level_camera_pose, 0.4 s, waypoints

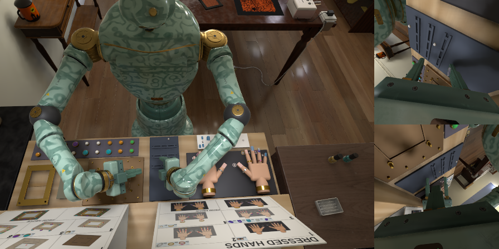R -144 791 218, 66 63 40, -14 -42 90, 0. L -55 854 256, -40 78 48, 7 55 -83, 60. Base. Camera 1682, 5 88 47, 100 -5 0
R464698305566563540486458590000 L486714314460578548507555417060 B500500500

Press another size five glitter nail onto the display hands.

R477705303572560536493454589000 L486714313459577548507556417060
